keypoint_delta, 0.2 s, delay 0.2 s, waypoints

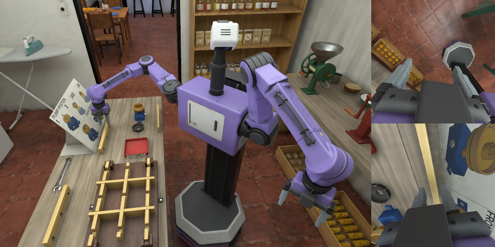R -492 816 1046, 0 100 0, -99 0 -11, 36. L 331 599 349, 0 100 0, -77 0 64, 94. Base. Camera 898, 0 62 78, 100 0 0

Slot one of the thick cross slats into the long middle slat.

R501540499499499499499499499 L500501500 B500500500
